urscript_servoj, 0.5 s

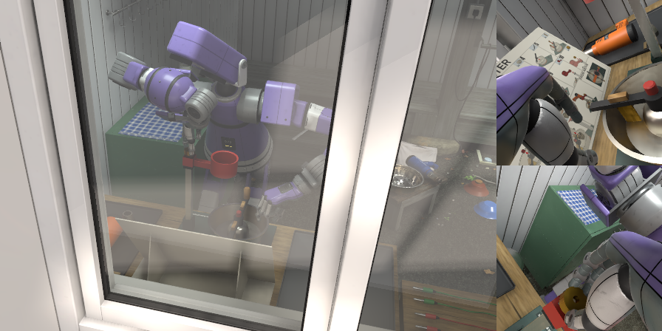R joints 155 15 -107 93 150 -110 -131, 358 -43 319, 1 -2 -100, -90 -44 0, 23, tips 13 27 124, 24 65 126, 6 64 125, -10 40 60. L joints 52 85 -28 122 113 -44 -38, 428 225 159, 13 -22 -97, -49 84 -26, 23, tips 15 -20 124, 15 -73 125, 7 -44 74, -10 -40 66. Torso joints 397. Base. Camera 1659 399 1087, -84 -17 -51, -22 97 5
servoj([2.6977, 0.2550, -1.8607, 1.6240, 2.6225, -1.9174, -2.2928]) # right
rq_move(195) # right
set_thumb([0.013, 0.027, 0.124]) # right
set_index([0.024, 0.065, 0.126]) # right
set_middle([0.006, 0.064, 0.125]) # right
set_ring([-0.010, 0.040, 0.060]) # right
servoj([0.9148, 1.4789, -0.4904, 2.1335, 1.9672, -0.7621, -0.6648]) # left
rq_move(193) # left
set_thumb([0.015, -0.020, 0.124]) # left
set_index([0.015, -0.073, 0.125]) # left
set_middle([0.007, -0.044, 0.074]) # left
set_ring([-0.010, -0.040, 0.066]) # left
set_torso([0.397])
set_base([0.000, 0.000, 0.0000])

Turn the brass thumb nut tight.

servoj([2.5266, 0.5856, -1.6511, 1.7693, 2.5927, -1.5407, -1.3485]) # right
rq_move(235) # right
set_thumb([0.018, 0.048, 0.118]) # right
set_index([0.022, 0.053, 0.122]) # right
set_middle([0.006, 0.057, 0.122]) # right
set_ring([-0.010, 0.042, 0.057]) # right
servoj([0.9148, 1.4786, -0.4908, 2.1338, 1.9662, -0.7620, -0.6640]) # left
rq_move(192) # left
set_index([0.015, -0.074, 0.125]) # left
set_middle([0.007, -0.044, 0.075]) # left
set_base([0.000, 0.000, 0.0001])
